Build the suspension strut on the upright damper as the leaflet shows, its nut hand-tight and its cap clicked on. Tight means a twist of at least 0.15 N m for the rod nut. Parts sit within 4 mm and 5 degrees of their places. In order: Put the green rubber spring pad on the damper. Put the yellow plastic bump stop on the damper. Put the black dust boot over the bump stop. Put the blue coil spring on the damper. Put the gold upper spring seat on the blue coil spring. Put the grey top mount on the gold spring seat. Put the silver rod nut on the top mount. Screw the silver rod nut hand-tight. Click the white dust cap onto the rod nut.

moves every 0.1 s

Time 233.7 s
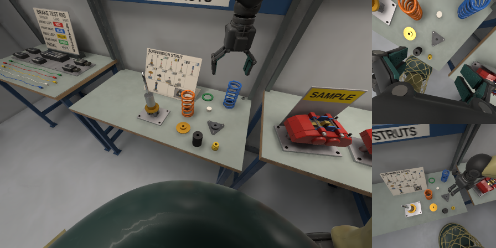C550 R544566371500600500600500494112e574450272

hold
B498500504
B494500514
B489500527
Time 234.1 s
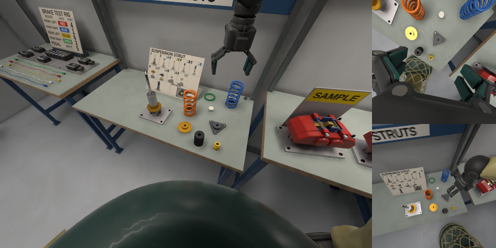C550 R544566371499600500600501494112e574450271

R498499499 B483499540
R498499500 B477499552
R498499500 B473499560
B471498567
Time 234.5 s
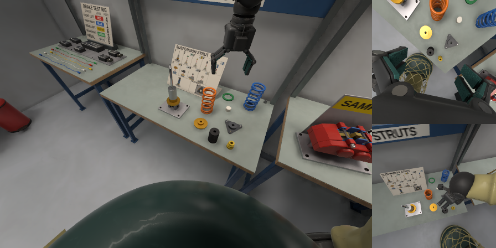C550 R544566371499600500600501494112e575450271

R499500500 B469498573
B467498573
B467498574
R500499498 B469498571
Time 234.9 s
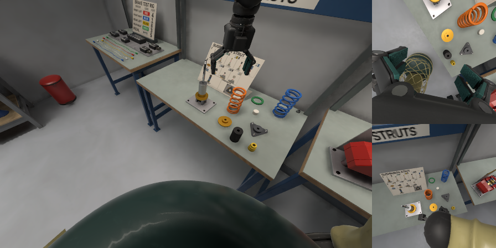C550 R543566371500600500600500494112e575450272

B472498564
B475499555
R501500500 B480499545
B485499533
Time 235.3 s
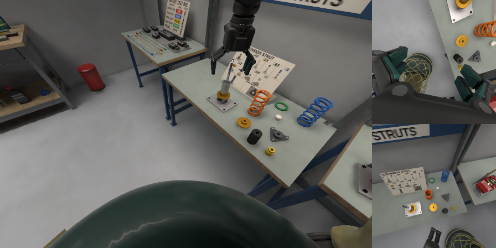C550 R543566371500600500600500495112e574450272

R501501501 B491500520
hold
R502500500
hold
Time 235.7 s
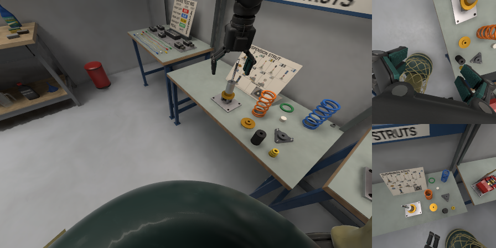C550 R544566371500600500600500494112e574450271

hold
hold
hold
R505501501500500500493
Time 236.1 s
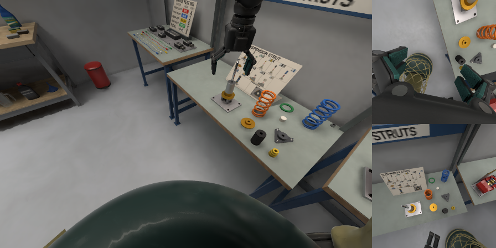C550 R544566371500600500600500495112e574450271

R511503503500499499500
R521506506499497499500
R530508509497495500500
R537510511496490500500
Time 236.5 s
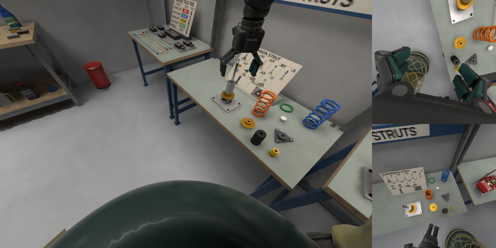C550 R555569374500600497600500501105e580452275

R540511511495486500500
R538511510494484499500
R535510510493483498500
R534510510493483497500e524516520
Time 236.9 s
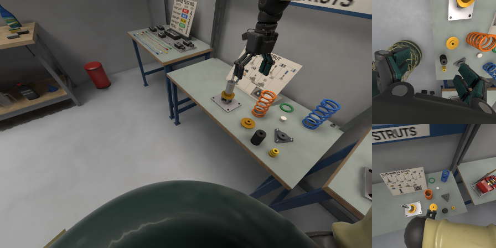C550 R571574379503599488597500526105e593458283

R534511509493483497500
R534511509494483497500
R533511510494483497500
R533511510494482496500
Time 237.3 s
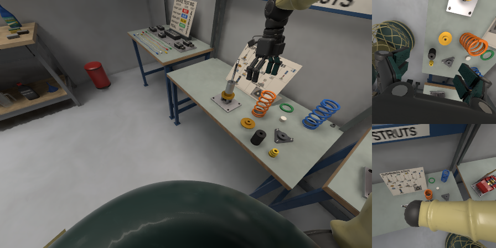C550 R586579383511597480587501550105e602465290

R534511510494482495500
R534511510495483495500
R533512510495483495500e509513513
R533512510495482495500e509513513
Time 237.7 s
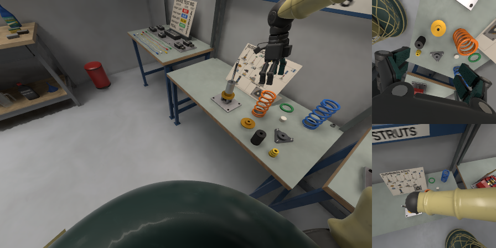C550 R601584387523595477570501571105e606471297

R533513510496482494500e506511512
R533513510496483493500e504509511
R532513510497483493500
R532513511497482494500
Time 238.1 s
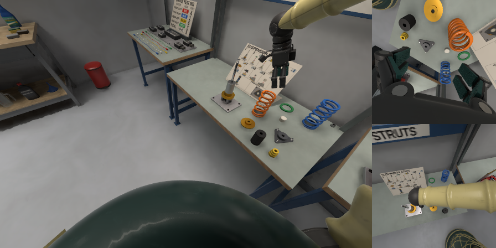C550 R616590391536591479549500587105e609476302

R532514511497482494500
R532514511498482493500
R531514511499482492500e504507506
R531515510499483492500e506508505
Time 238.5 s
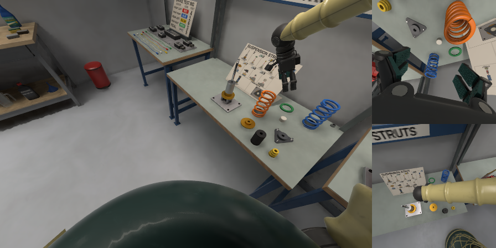C550 R631597396550586487525501597105e612480305

R531516511499483493500
R531517512500482493500
R530517511501482493500
R529517511501482493500e506506503
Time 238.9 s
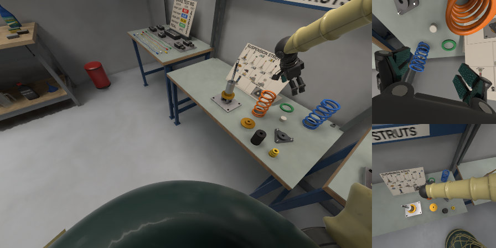C550 R645604401560580500499501600105e614483307

R529518511501482492500e507507504
R528520512502482493500
R527520512502482493500
R526520511503482493500
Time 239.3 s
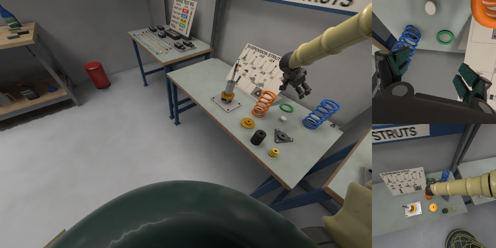C550 R657613406566573518473501596105e617487310

R525521511504482493500e509511504
R524523511504482494500e514514504
R523525511503482494500e517517503
R520524511504482494500e522520501
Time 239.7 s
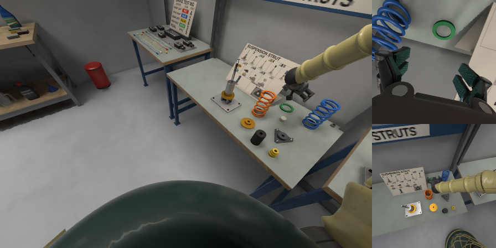C550 R668624411565566538448501586105e622493312

R519525510504483495500e530524497
R518527510505485496500e536529494
R517532510505486497500e539535494
R514533510504489497500e534536496
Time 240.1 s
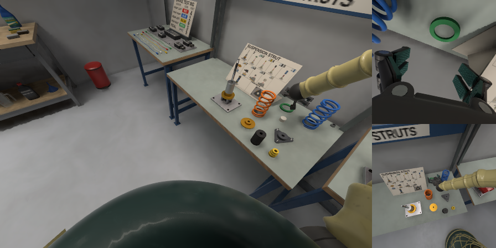C550 R677637415559559555431501573105e636506311

R511531508503492498500e527534499
R506523506e517525501
R503514503501498500500
R500505502
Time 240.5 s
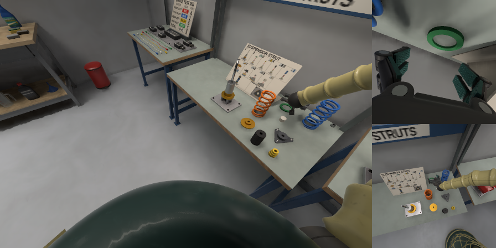C550 R680646417557557559428501569105e643517312

hold
R498499500
hold
hold
hold
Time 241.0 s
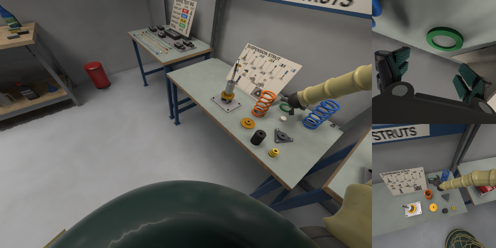C550 R679646418557557559428500569105e643517312

hold
hold
R499498500
hold
hold
R499499500
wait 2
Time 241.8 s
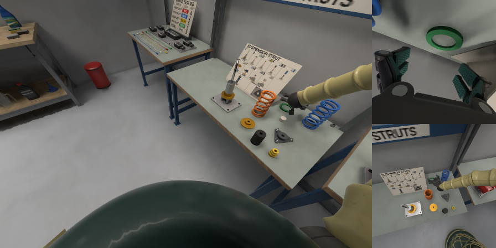C550 R679646418557557559428500569105e643517312

R500500503
R501503507
R502510510
R502516510
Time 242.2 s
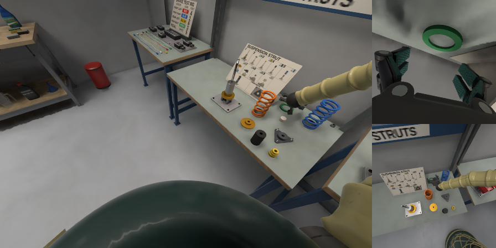C550 R680649421557557559428500569105e642519315

R501518507
R500518502
R499514499
R499510499
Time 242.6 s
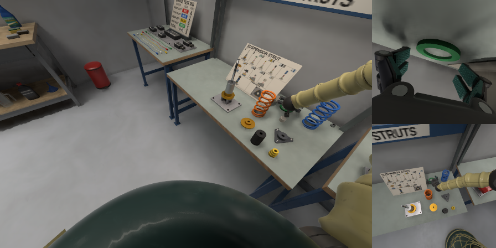C550 R680656422557557559428500569105e642525318

hold
hold
hold
hold
hold
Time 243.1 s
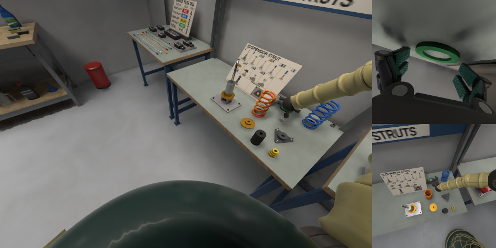C550 R680657422557557559428500569105e643526318

R500500500500500500476
hold
hold
hold
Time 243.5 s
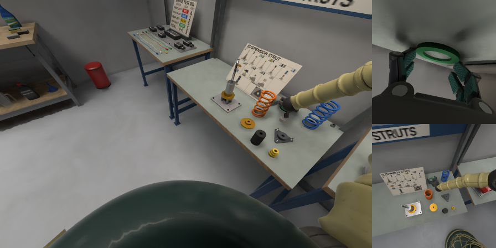C550 R680657422557557559428500569084e643526318

hold
hold
hold
hold
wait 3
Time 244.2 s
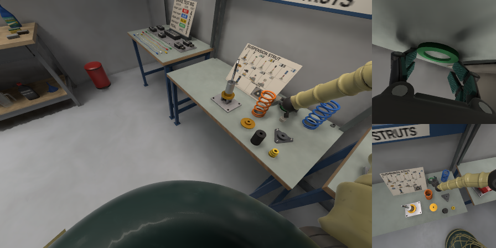C550 R680657422557557559428500569082e643526318

R500495499
R500488499
R500476499e499484491
R499465499
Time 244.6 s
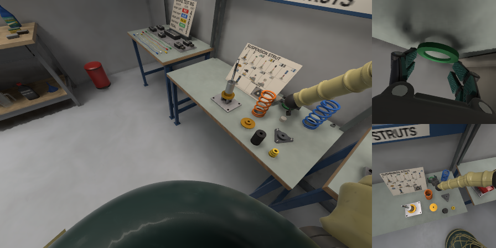C550 R681650422557557559428500569082e643522316

R499454499500502500500
R498447500500503500500
R497444500500505500500e477458491
R498443499500506500500
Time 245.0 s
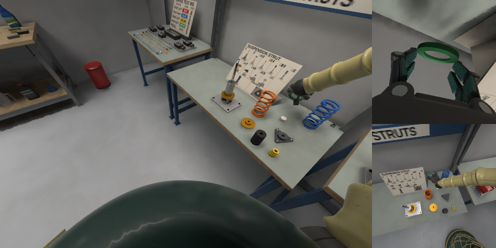C550 R680627422559557557431500572082e636506311

R497444499500506500500
R495444499499507500500e464461495
R495443499499508500500
R494443498500507499500
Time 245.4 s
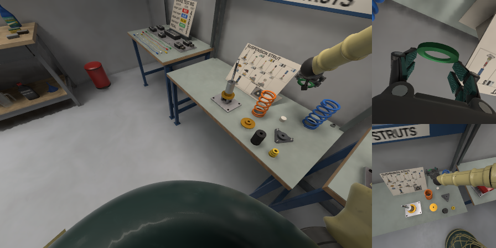C550 R679603421564557551438500579082e622489308

R493443498500507499500e467468490
R492444497500507500500e472471487
R490445496500507500500e475474485
R488445495499507500500e478476483
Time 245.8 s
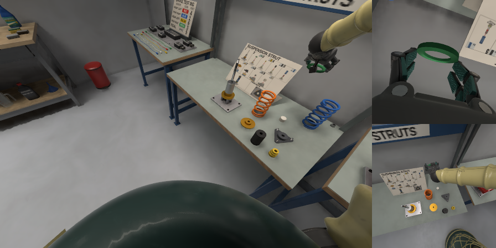C550 R676582419569557545445499584082e610477302

R486445494499507500500e481478482
R483447493500507500500e483480481
R478450491500507500500e482481481
R472454489500507500500e479481482
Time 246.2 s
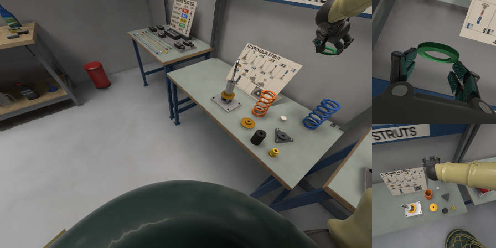C550 R667557415573558537455500589082e602467293

R463465485500507499500e474481485
R455478482500507499500e469482489
R450495482499507500500e466487496
R448508485499507500500e464491503
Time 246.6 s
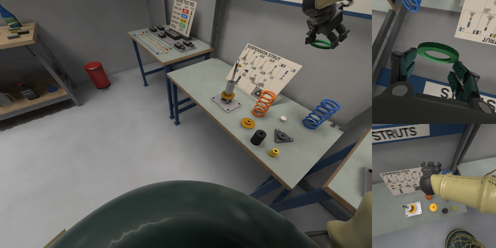C550 R648550408576557530464500593082e590459288

R447515492500507500500e464497511
R446516499500507500500e464501517
R446516506499507501500e465505523
R447517512499507501500e467509527
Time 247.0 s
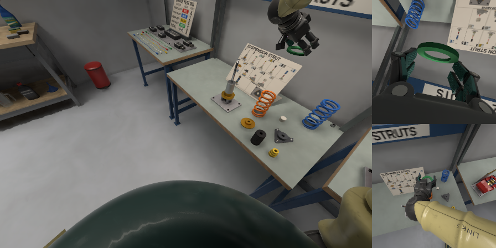C550 R625557408579557522474500597082e574459294

R448517516500507500500e468513529
R450517519500507500500e470516530
R451515523500507500500e471519531
R452515525500506500500
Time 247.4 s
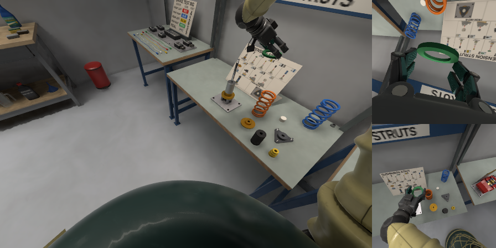C550 R604563418581557513484500599082e560466307

R454515527500506500500
R455514528500506501500
R459513527500504501500e480526529
R464512526500503500500e483524526
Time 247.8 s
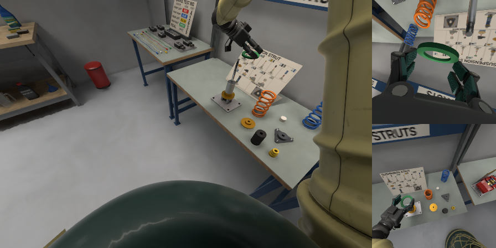C550 R585569430581558506492500600082e549477320

R473509521e486520520
R478507517
R485504511500500500500
R491502507
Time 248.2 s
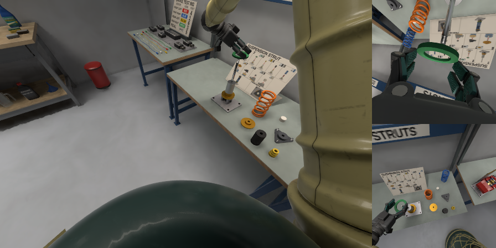C550 R577572436582557505494500600082e544484328

hold
R499500501
hold
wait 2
R501502500
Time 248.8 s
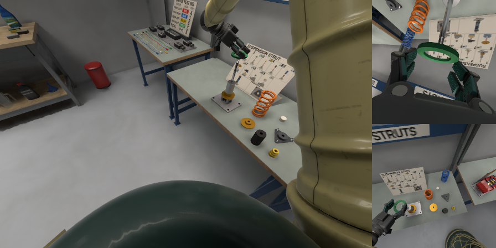C550 R576572437582557505493500600082e543485328

R502506500
R502515501
R502525501
R501534501
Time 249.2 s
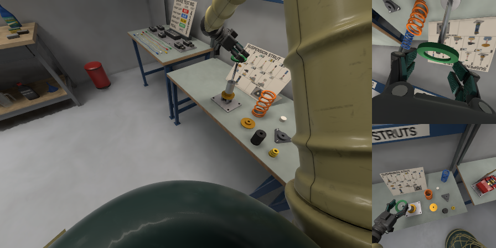C550 R577579437582557505494500600082e543488331

R500540500
R499545500
R500546500
R500544499
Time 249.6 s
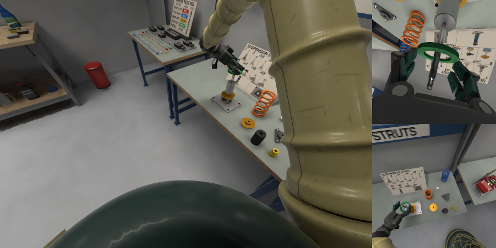C550 R578598438582557505494500600082e540496337

R499540499
R499534499
R500528500
R500527500
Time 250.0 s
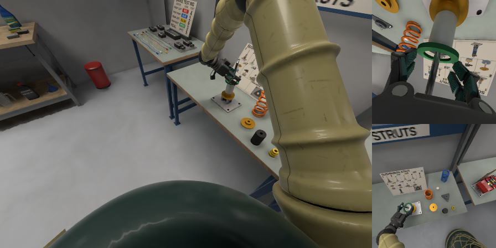C550 R578613438582557505494500600082e538505342

R499530499
R499534499
R499533500
R500527500
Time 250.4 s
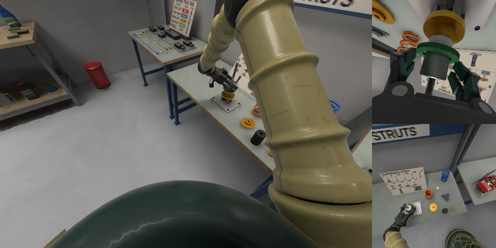C550 R577627438582557505494500600084e536513347

R500520499
R500514500
R499513500
R499511500
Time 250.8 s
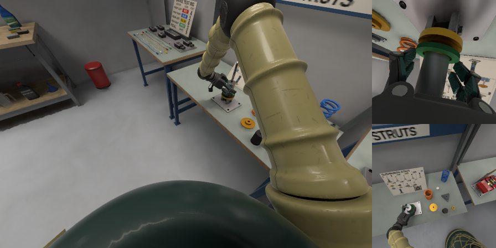C550 R578635438582557505494500600085e536518349

R500510499500500500505
R500507499
hold
hold
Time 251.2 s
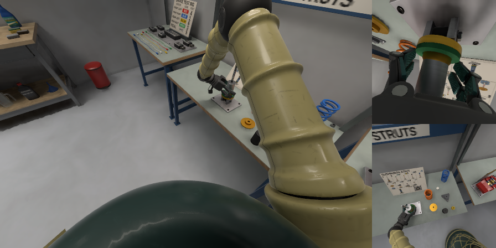C550 R578637438582557505494500600085e535520350

hold
hold
R500500500
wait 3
R500500500500500500520
hold
hold
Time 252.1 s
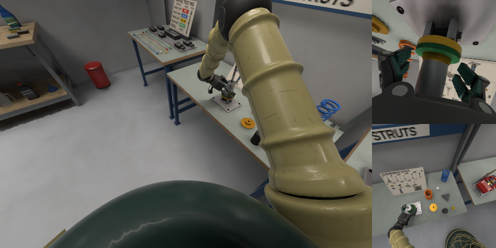C550 R578637438582557505494500600105e535520350

hold
hold
hold
R495497499
R490494497
